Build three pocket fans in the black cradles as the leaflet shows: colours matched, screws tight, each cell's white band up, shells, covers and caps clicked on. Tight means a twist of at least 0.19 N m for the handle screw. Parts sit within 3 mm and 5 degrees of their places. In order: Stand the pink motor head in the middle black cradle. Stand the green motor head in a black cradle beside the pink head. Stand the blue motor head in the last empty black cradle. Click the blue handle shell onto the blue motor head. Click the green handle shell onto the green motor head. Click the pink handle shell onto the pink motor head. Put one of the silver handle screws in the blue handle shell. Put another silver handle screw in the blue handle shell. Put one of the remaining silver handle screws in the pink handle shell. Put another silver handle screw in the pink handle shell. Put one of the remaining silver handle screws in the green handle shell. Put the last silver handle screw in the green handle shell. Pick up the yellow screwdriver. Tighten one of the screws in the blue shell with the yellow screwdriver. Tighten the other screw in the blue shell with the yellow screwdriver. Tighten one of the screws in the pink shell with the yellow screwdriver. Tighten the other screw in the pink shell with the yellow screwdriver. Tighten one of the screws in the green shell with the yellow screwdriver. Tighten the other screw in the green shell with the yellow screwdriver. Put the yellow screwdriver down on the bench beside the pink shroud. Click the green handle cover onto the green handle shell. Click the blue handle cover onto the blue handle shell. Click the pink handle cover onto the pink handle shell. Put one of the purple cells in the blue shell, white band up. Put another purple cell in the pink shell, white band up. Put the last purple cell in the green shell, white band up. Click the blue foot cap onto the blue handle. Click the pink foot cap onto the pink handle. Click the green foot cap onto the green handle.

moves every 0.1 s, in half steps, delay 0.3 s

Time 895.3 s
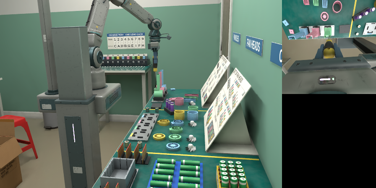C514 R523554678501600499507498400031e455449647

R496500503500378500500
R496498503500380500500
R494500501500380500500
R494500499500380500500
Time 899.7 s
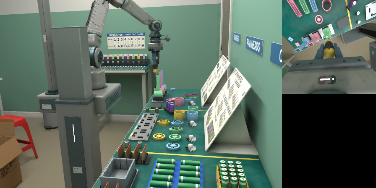C514 R523556677500600498433498426031e450452655

R496506499500620498500
R494508501500622498500
R494508501498622498500e473538552
R496508503498622500500e473542554
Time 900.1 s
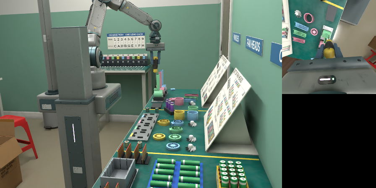C514 R522555676498600498400498501031e446457663

R497508505498622500500e477544554
R497508505498620500500e477546552
R497506505498612498500
R499498504498574498500
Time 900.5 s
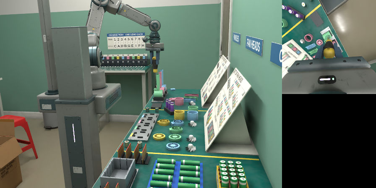C514 R521555676498600500436499577031e441464672

R500490502498524500500
R502488498500460500500
R501492494502410500500
R503496493502384500500
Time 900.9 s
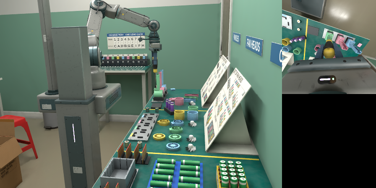C514 R521555677498600499481500598031e438469678

R506498497500380500500
R506500499500380500500
R504500499500380500500
R504498499500380500500
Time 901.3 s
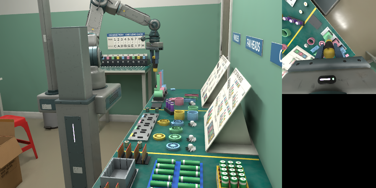C514 R521554676498600499420499560031e442461669

R504498501500380500500
R504500501500380502500
R504500501500380502500
R505500503502380500500
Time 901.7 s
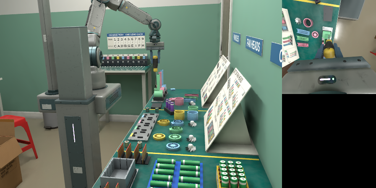C514 R522554676499600497403499477031e447455660

R503500506502380500500
R501500504500380500500e516490473
R501498504500378500500
R499498504500378500500
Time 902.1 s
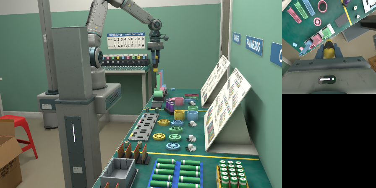C514 R523554677501600498455499411031e452451652

R499500504500380500500
R497500505500380500500
R497500505500380500500
R496500503500380500500
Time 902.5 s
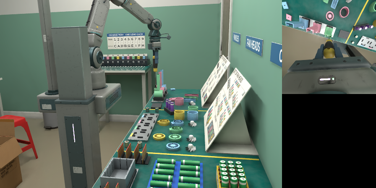C514 R523554678501600499539499408031e455449646

R496500501500380500500
R494500501500380500500
R494500501500378500500
R496498499500378500500
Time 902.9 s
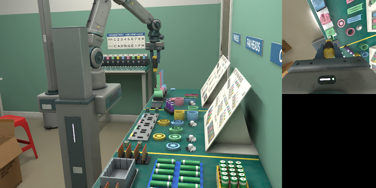C514 R522555679501600500596499471031e458447641

R496498499500380500500
R497500496500380500500
R497500496500380500500
R497500494500380500500
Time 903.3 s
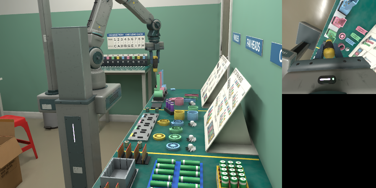C514 R521554679500600501584500555031e461447637

R499500494500380500500
R499500494500378500500
R501500496500386500500
R502506498500428500500
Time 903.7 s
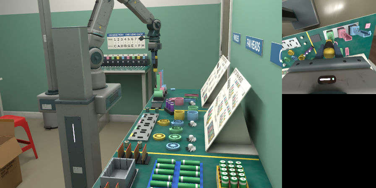C514 R521555678499600500512500599031e463446633

R500510500500476500500
R498510500500512500500
R498506500500530500500e493500511
R500506500500526500500
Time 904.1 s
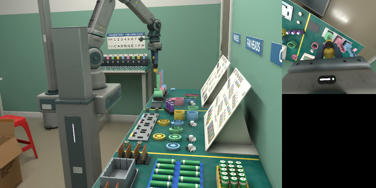C514 R521556677498600499460500592031e466447632

hold
R500506500
hold
R500506500500508500500
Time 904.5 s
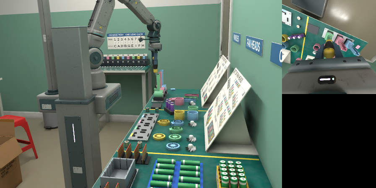C514 R521556677499600500473500596031e465447633

R500506502500548500500
R499506504500592500500
R499506504500616500500
R501506504500622500500
R503506504500622502500
